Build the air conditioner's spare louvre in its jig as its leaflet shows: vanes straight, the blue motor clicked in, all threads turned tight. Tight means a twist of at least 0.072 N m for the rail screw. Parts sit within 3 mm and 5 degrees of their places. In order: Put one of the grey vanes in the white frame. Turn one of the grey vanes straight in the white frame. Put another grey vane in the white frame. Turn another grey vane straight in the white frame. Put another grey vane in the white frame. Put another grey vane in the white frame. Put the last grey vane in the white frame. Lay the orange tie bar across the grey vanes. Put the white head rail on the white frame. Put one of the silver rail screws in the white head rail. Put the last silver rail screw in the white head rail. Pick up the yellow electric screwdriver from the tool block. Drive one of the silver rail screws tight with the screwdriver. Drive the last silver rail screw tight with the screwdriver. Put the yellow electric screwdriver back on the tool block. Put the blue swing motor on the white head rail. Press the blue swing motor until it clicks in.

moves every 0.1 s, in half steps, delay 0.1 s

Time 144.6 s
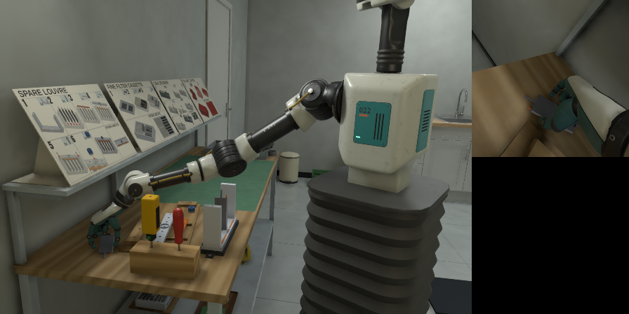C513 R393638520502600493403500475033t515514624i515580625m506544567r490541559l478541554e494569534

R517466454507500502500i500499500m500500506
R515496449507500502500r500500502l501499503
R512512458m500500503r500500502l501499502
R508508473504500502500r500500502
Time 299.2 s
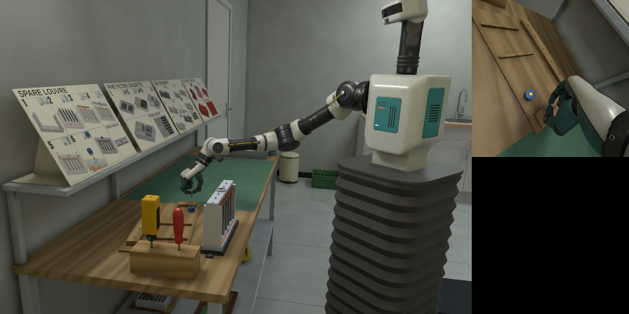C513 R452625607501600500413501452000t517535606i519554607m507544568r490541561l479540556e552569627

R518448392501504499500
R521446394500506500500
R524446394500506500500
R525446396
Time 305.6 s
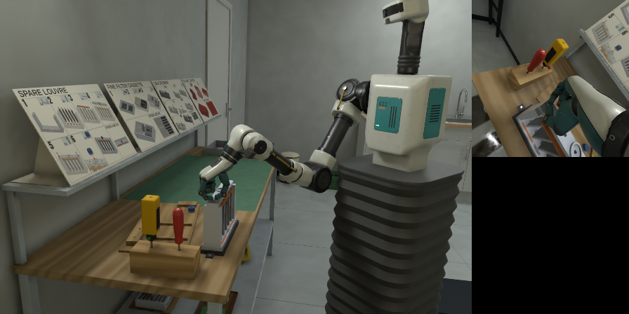C513 R480600520500600500406500467000t517535606i519554607m507544568r490541561l479540556e567589556

Rt500499500i500501500
Rt500496501i500503500
Rt500494501i499506500
Rt500497500i499508500m500500502r500500502l500500502
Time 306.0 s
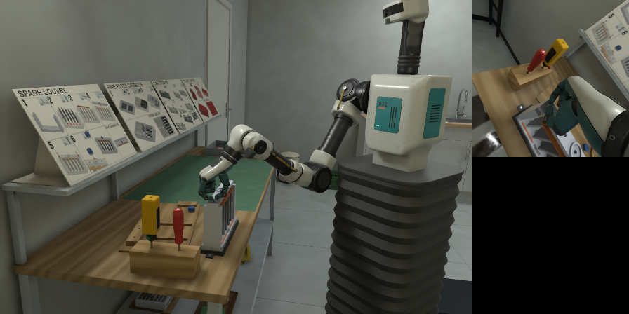C513 R480600520500600500406500467002t517532607i519556607m507544568r490541561l479540556e567589556

Rm500499503
Rm500499503
Rm500500504r500500502l500500502
Rr500500502
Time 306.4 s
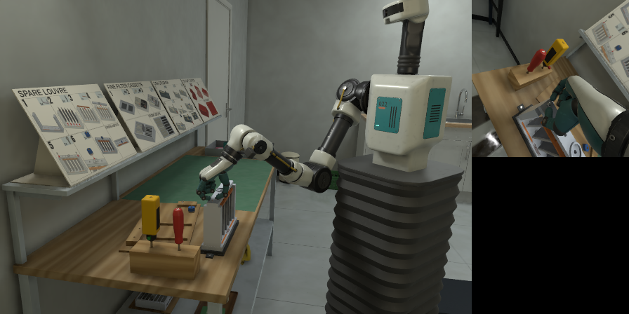C513 R480600520500600500406500467007t517530606i518563607m507543571r490541563l479540557e567589556

Ri500501500l500499501
Rr500500502l500499501
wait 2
R503486500
R501472501
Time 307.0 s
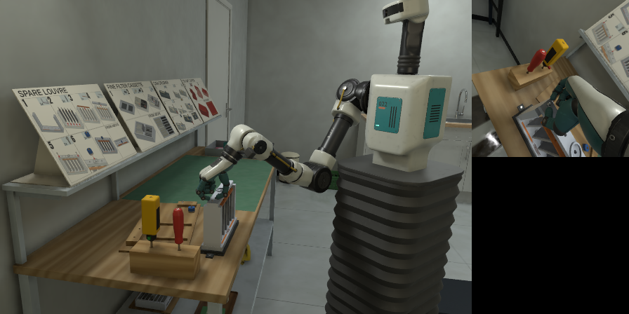C513 R480600520500600500406500467008t517530606i518564607m507543574r490541566l478539559e566589556

R497454511499502501500
R491448528500504500500
R476468559500506500500
R461500587500508500500
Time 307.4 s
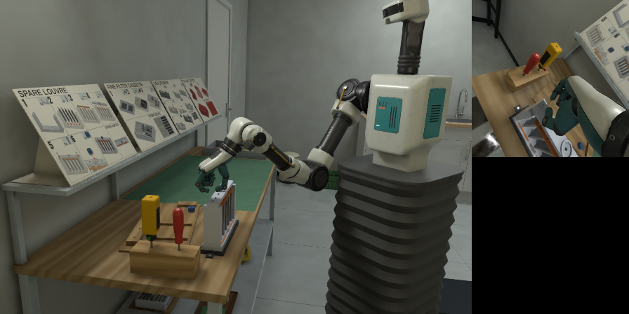C513 R478592524500600500405500468008t517530606i518564607m507543574r490541566l478539559e561587560

R455522604501510499500
R454524608501512499500
R458528606500512500500
R459528605500510500500
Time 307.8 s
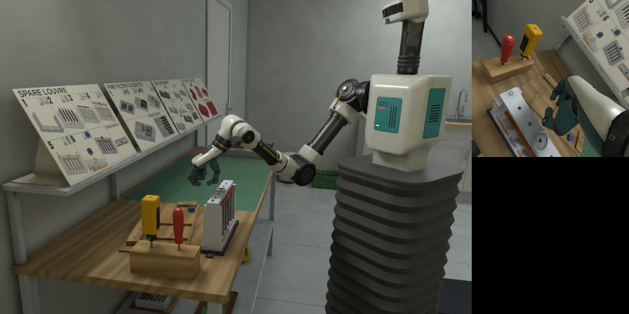C513 R470596542501600501403501474008t517530606i518564607m507543574r490541566l478539559e556588576

R461532601500510500500
R459534602500510500500
R461540601500510500500
R462540602501510501500
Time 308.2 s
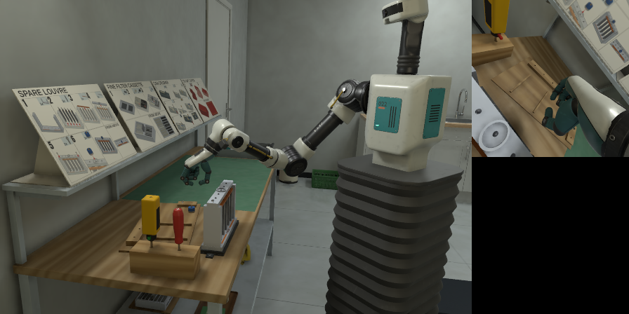C513 R460604565501600500402502482008t517530606i518564607m507543574r490541566l478539559e552583602

R462542602501512501500
R464542601499512501500
R464544601499510501500
R464544601500510503500
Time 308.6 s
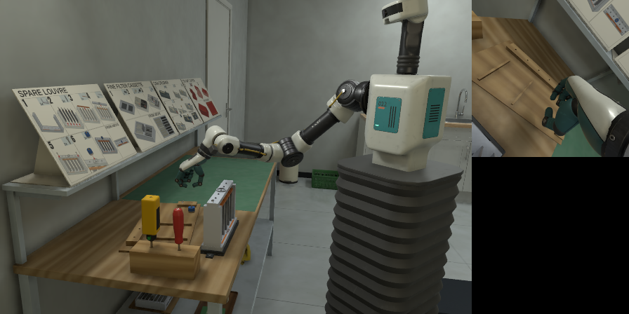C513 R452614587502600500401502490008t517530606i518564607m507543574r490541566l478539559e552577615

R465544600501510501500
R466542598501510501500
R471536586500510503500
R477532574500508503500
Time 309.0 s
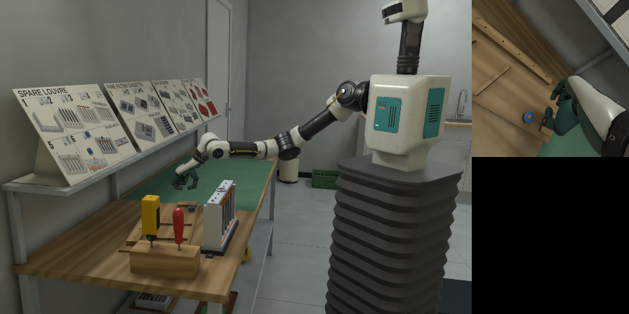C513 R445623607501600500400501497008t517530606i518564607m507543574r490541566l478539559e549573617

R485528553500506503500
R492522535
R498518516501502501500
R501512504501502501500
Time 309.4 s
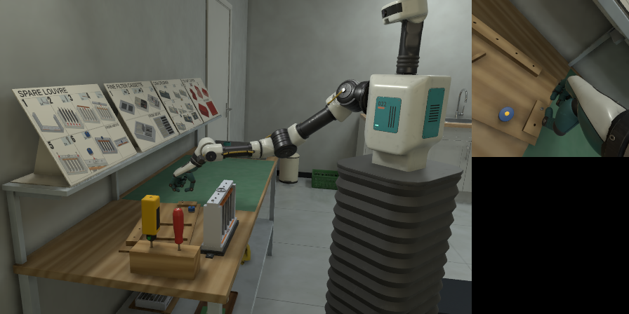C513 R442629617500600499400500500008t517530606i518564607m507543574r490541566l478539559e546571615

R503506497
hold
hold
hold
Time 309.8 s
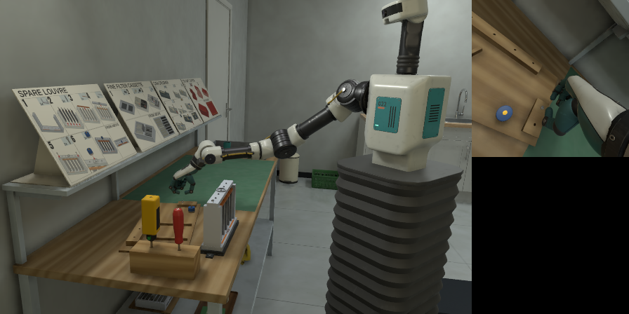C513 R441631618500600500400500501008t517530606i518564607m507543574r490541566l478539559e546572614

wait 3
R504510499
R504526499
R503532497500498500500
R501526499
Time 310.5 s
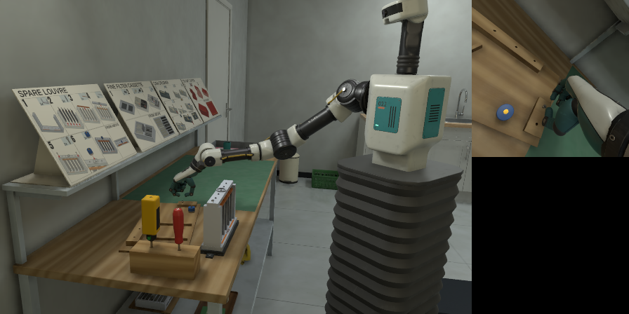C513 R442635618500600500400500501008t517530606i518564607m507543574r490541566l478539559e546572613

R504520499
R504514499
R504506499
hold
